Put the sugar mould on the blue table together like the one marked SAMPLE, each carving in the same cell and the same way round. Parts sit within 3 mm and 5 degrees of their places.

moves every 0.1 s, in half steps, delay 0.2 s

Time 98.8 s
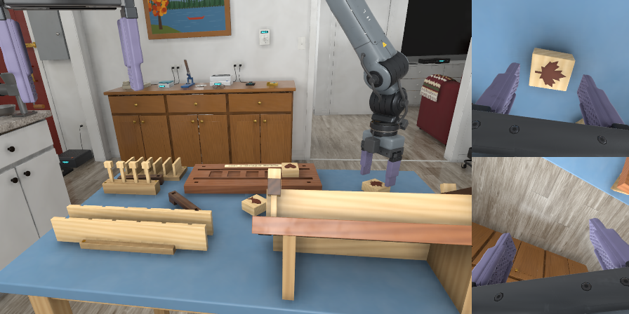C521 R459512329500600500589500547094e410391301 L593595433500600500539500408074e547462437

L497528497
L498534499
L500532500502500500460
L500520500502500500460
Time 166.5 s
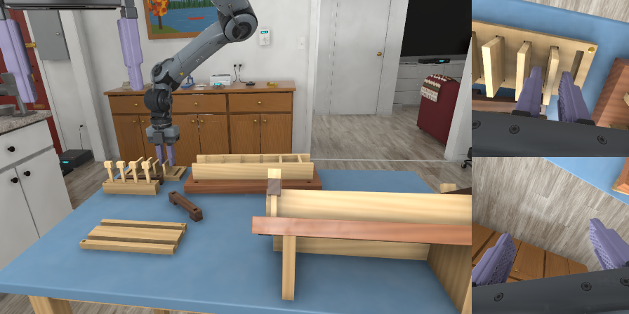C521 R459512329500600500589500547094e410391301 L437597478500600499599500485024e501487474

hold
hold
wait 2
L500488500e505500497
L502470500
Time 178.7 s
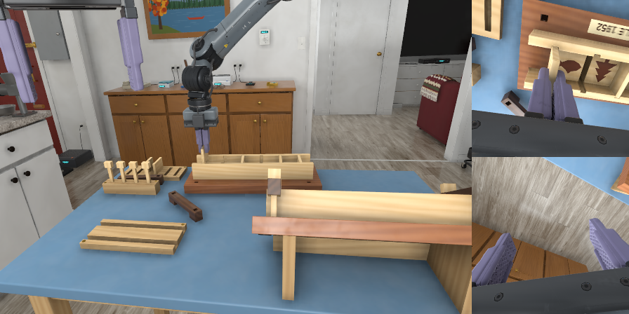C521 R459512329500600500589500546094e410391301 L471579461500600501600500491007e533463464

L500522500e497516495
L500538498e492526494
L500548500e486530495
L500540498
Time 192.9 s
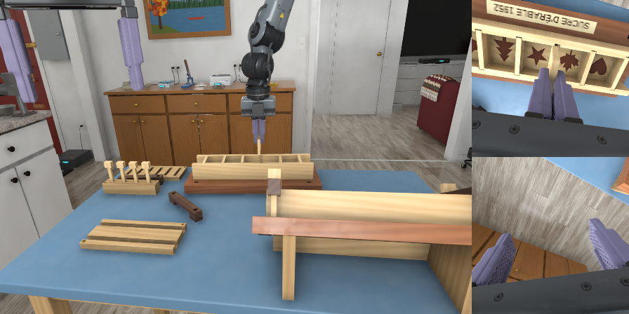C521 R459512329500600500589500546094e410391301 L514573458500600503600500491007e546434453

hold
hold
hold
hold
L500502500
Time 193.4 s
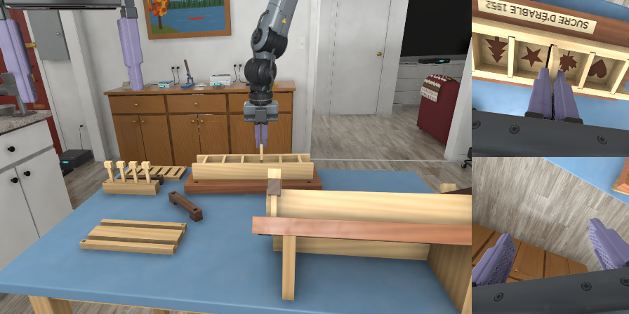C521 R459512329500600500589500546094e410391301 L515576458500600503600500491007e546436454

L500506498496500501500
L499508496494500501500
L500508500
L500508500
L500510500
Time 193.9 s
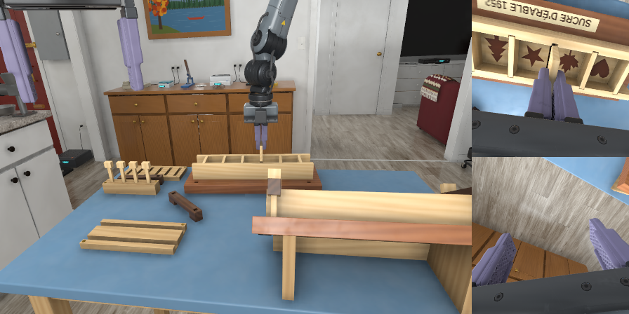C521 R459512329500600500589500546094e410391301 L515577457500600500600500491007e546437454

L500510500
L500508500
hold
hold
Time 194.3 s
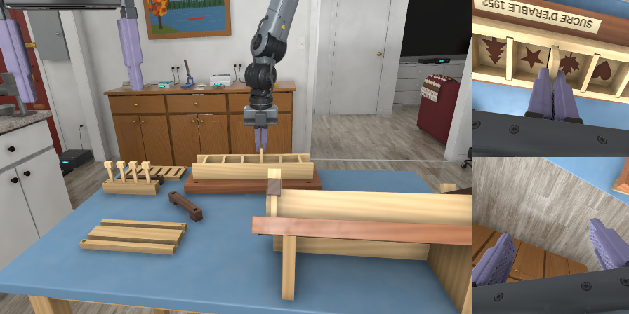C521 R459512329500600500589500546094e410391301 L515579457500600500600500491007e545439454

L500508500
L500522500
L500538498
L500548498
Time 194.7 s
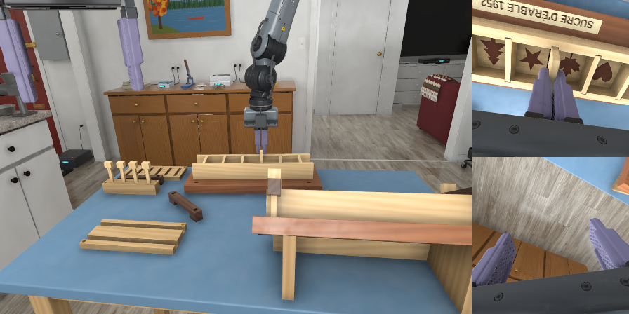C521 R459512329500600500589500546094e410391301 L515581457500600501600500491007e545440455

L500540500
L500526500500500500513
L500512500
L500504500
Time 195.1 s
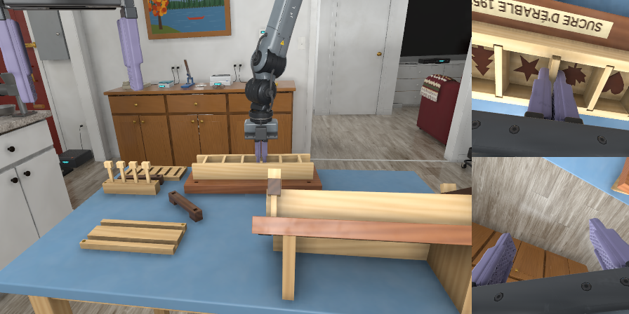C521 R459512329500600500589500546094e410391301 L515589457500600500600500491007e544448456

hold
hold
hold
L500488500
L498470500500502500516
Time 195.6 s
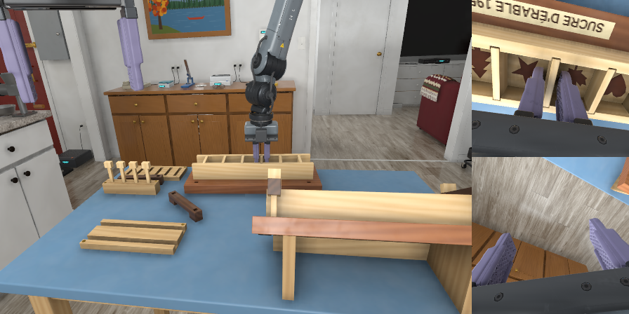C521 R459512329500600500589500546094e410391301 L515591457500600500600500491020e543450456

L492446502502504500500
L476434502500512500500
L434456507500530500500
L391488509500548500500
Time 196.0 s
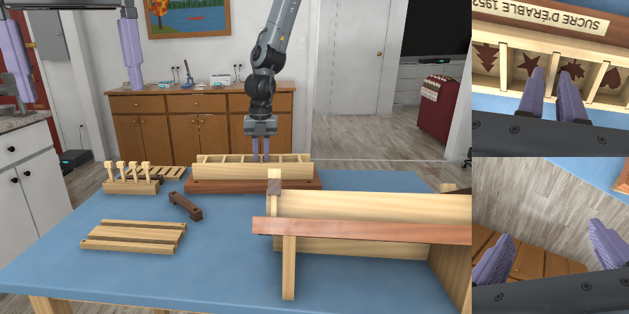C521 R459512329500600500589500547094e410391301 L514584457500600501599500490020e544444455

L368506509498556500500
L371508511498558500500
L373508512500560500500e457590526
L371508513500560498500e445598527
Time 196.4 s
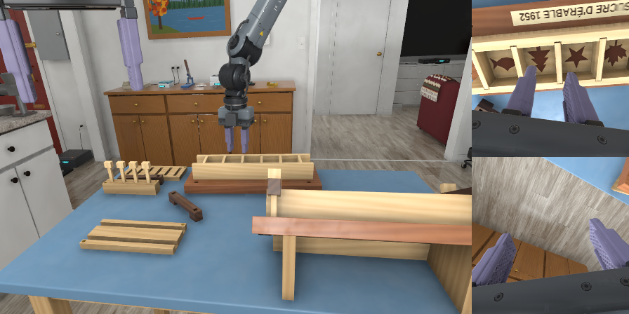C521 R459512329500600500589500546094e410391301 L494579458500600500591500459036e542449458

L372508510500558498500e430602526
L371508513500558500500
L373518512500558500500
L375528512500558500500
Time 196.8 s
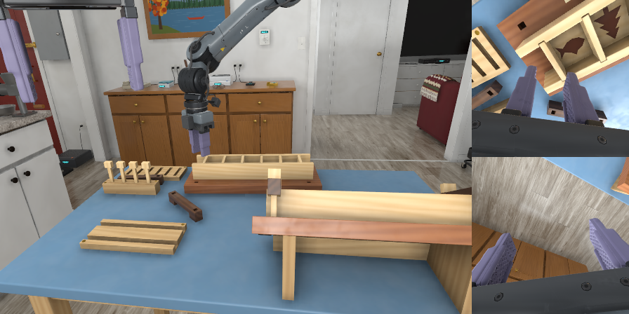C521 R459512329500600500589500546094e410391301 L465580460500600500565500424036e530470463

L376534509500558500500
L380536508500554500500
L393534509500548500500
L415532507500540500500e420546487
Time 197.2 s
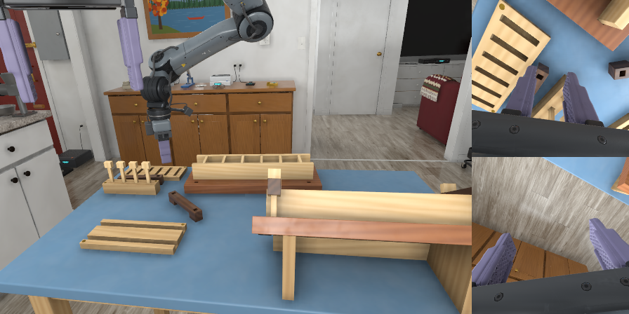C521 R459512329500600500589500546094e410391301 L437586462500600500526500403036e508489467

L450530505500524500500
L475526500500512500500
L494514501
L498504500
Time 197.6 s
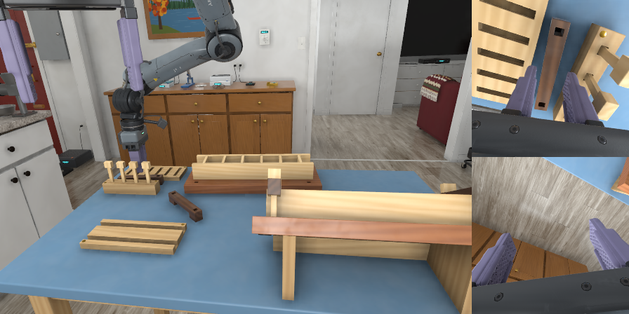C521 R459512329500600500589500546094e410391301 L418593463500600500497500400036e490500464

hold
hold
L500510500500500502500
L498520500500498502500
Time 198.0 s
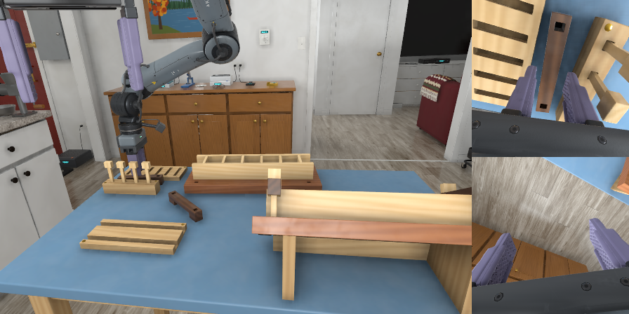C521 R459512329500600500589500546094e410391301 L418595463500600500495500400036e489500464

L500524500500498502500
L498522500500500502464
L502516500
hold
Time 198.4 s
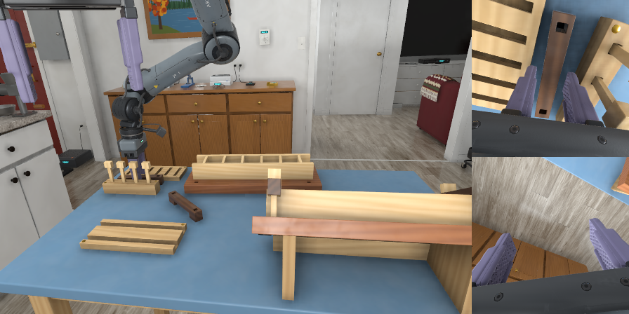C521 R459512329500600500589500546094e410391301 L417599463499600500496500400036e489501463

hold
L500500502
hold
hold
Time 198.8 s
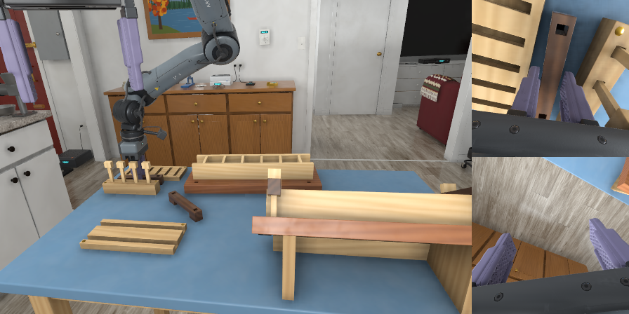C521 R459512329500600500589500546094e410391301 L417601463499600500495500400022e489501463

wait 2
L500484500
L504466499500498500500
L522442498500492500500
L547424496500484500500
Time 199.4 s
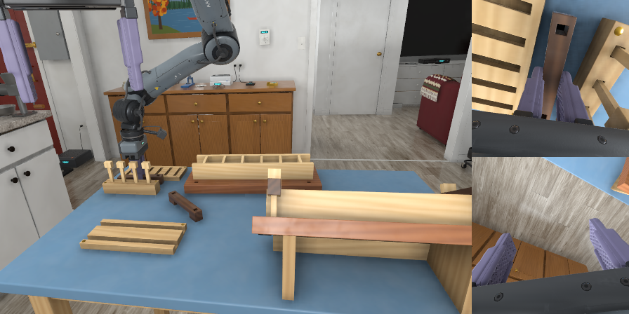C521 R459512329500600500589500546094e410391301 L417599463499600500495500400021e489501463

L579426494500474500500e579456509
L603436492500466498500e598444502
L619446488500462498500
L621456488498460499500
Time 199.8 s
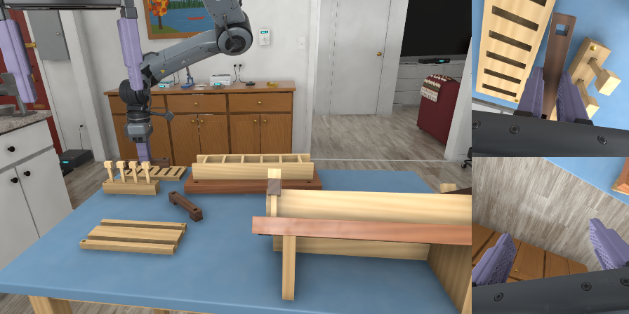C521 R459512329500600500589500546094e410391301 L427585463498600501507501400021e500494466

L623476487498460499500
L625492488500458500500
L627500488500456500500
L629500489500458500500
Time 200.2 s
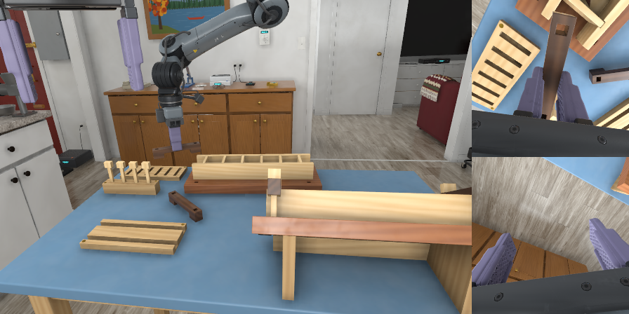C521 R459512329500600500589500547094e410391301 L454575461500600500537500407021e523477465

L629500489500458500500
L629498489500456500500
L627498488500456502500
L629500487500456500500
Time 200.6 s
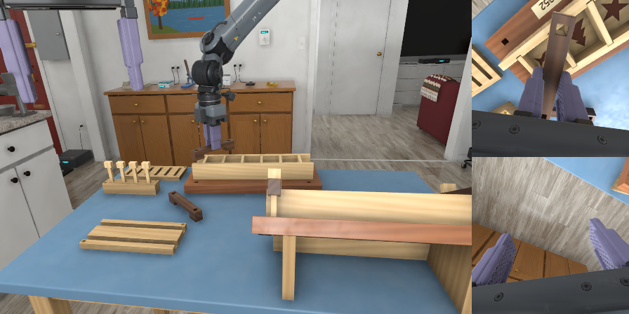C521 R459512329500600500589500546094e410391301 L482575459500600500565500424021e540455459

L629500489500458500500
L628498490500458500500
L628498490500456500500
L627500488500456500500
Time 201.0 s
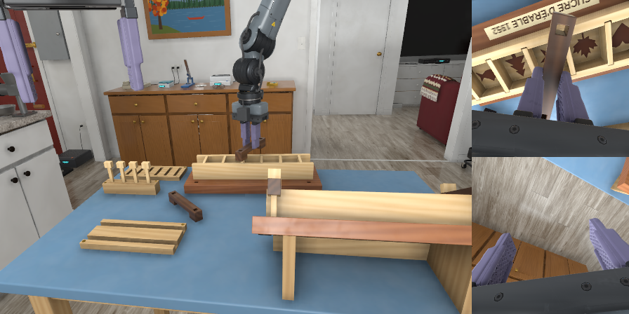C521 R459512329500600500589500547094e410391301 L511575457500600499586500449021e545437455

L621500488502460500500
L607502489502464500500
L571512494500476500500
L536522497500488500500
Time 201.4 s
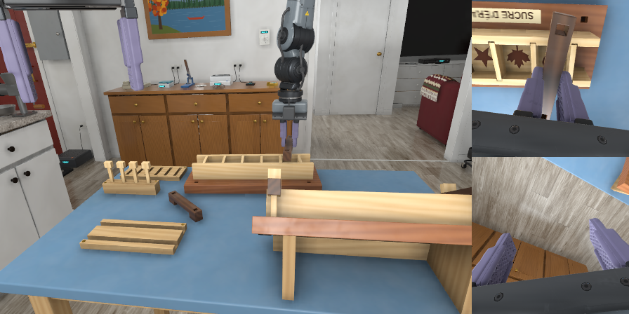C521 R459512329500600500589500547094e410391301 L539575455500600500598500479021e546430453

L512516499
L504504499
hold
hold
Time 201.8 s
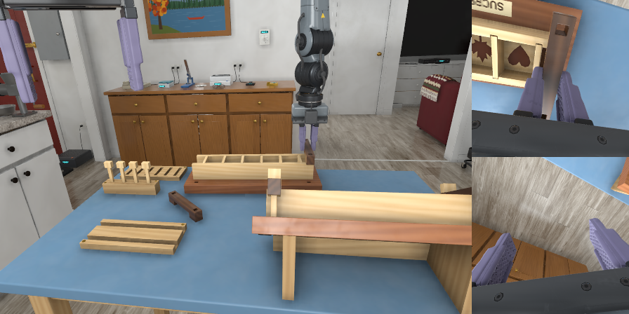C521 R459512329500600500589500546094e410391301 L549578455500600500600500491021e546433453

hold
L500504498506500499500
L499506494510500499500
L498506492511500501500
L499506496508500500500
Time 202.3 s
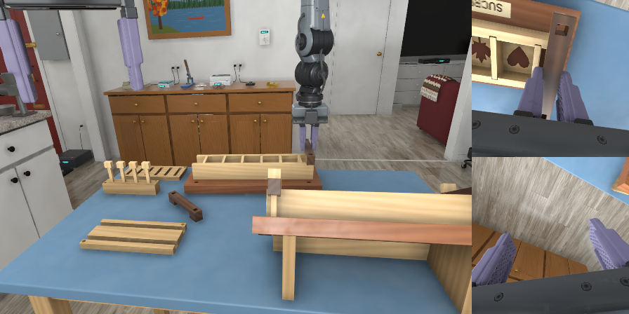C521 R459512329500600500589500546094e410391301 L549578455500600502600500491021e546433453

L500510500
L501508504
L502504508
L500504508496500501500
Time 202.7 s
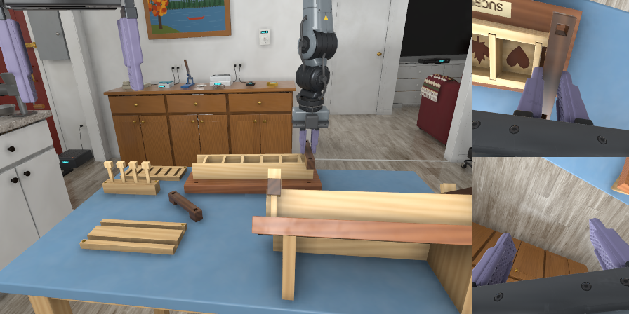C521 R459512329500600500589500546094e410391301 L549580454500600507600501491021e546435453

L499508504490500501500
L499508502490500501500
hold
hold
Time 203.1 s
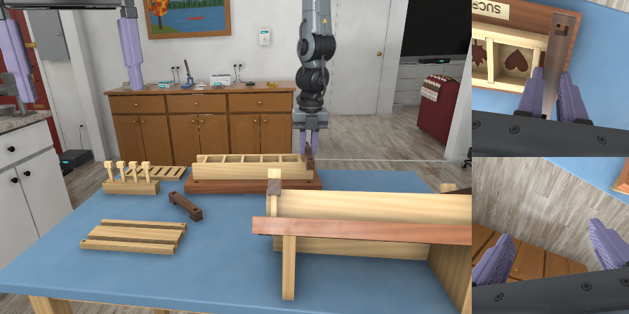C521 R459512329500600500589500546094e410391301 L549582455500600504600500491021e546436453

hold
L502504500498500500500
L501508498496500501500
L500508498
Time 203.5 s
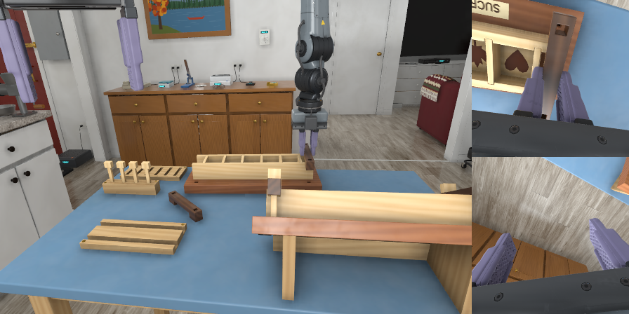C521 R459512329500600500589500546094e410391301 L549582455500600501600500491021e546437453

L500508500498500500513
hold
L500502500
hold
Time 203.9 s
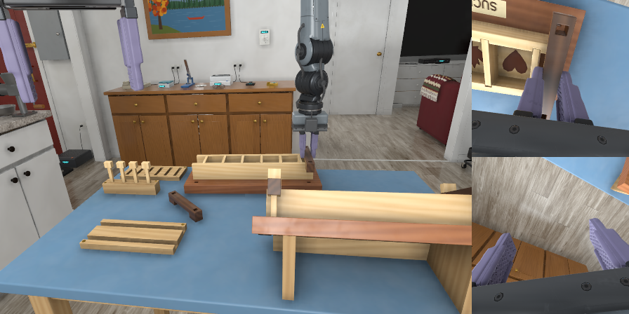C521 R459512329500600500589500546094e410391301 L549584455499600499600501491021e546438453

hold
hold
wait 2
L498486499
L493472496500498500510
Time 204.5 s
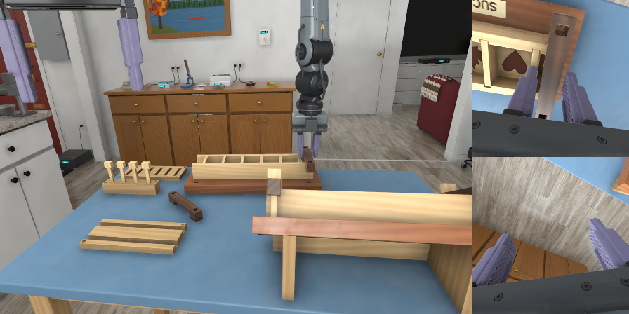C521 R459512329500600500589500546094e410391301 L549584455499600499600501491034e546439453

L466470488500490498500
L428478475500482500500
L398496466500476500500
L386510459500472500500
